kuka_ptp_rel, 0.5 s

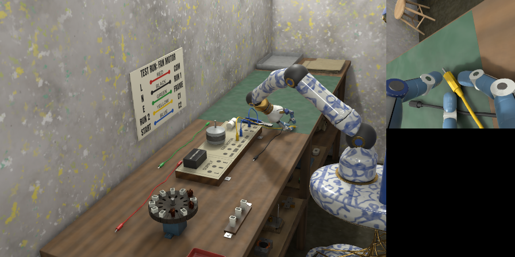R joints 2 45 -27 89 -25 75 -52, 405 -297 19, -58 -48 -65, 50 42 -76, 24, tips 0 -21 147, 18 9 146, -17 9 146. Torso joints 404. Base. Camera -45 1562 866, 43 -80 -41, -89 -45 -6

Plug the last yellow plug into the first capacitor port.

PTP_REL {A1 -0.04, A2 -0.05, A3 -0.01, A4 0.06, A5 -0.01, A6 0.00, A7 0.04}
GRIP(0.0)
SET_index({index_x -15.9, index_y -8.0, index_z -6.3})
SET_middle({middle_x 16.7, middle_y -8.8, middle_z -7.2})
